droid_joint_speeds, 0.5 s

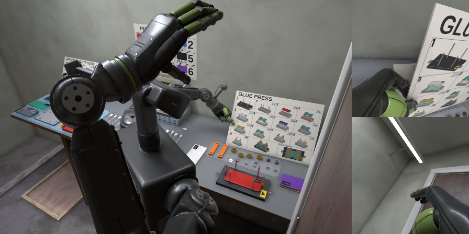R joints 51 140 51 91 -55 73 -140, 56 -197 771, 91 15 -39, 39 4 92, 96, tips 15 -12 123, 21 106 124, 4 106 125, -13 107 122, -28 104 102. L joints 87 59 -100 80 103 -39 77, 608 287 112, 14 -80 -58, -71 -49 50, 0, tips 15 -37 124, 24 -51 125, 7 -51 125, -10 -40 64, -21 -39 57. Torso joints 444. Base. Camera -182 -570 920, 38 74 -55, 87 -48 -4

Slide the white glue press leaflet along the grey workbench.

[0.00, 0.00, 0.00, 0.00, 0.00, 0.00, 0.00, 0.00, 0.000, 0.000, 0.000, 0.000, 0.000, 0.000, 0.000, 0.000, 0.000, 0.000, 0.000, 0.000, 0.000, 0.000, 0.000, -0.04, 0.06, 0.05, 0.00, 0.08, -0.01, -0.13, 1.00, 0.000, 0.000, 0.000, 0.000, 0.000, 0.000, 0.000, 0.000, 0.000, 0.000, 0.001, -0.010, 0.000, 0.000, -0.008, 0.000, 0.000, 0.000, 0.000]
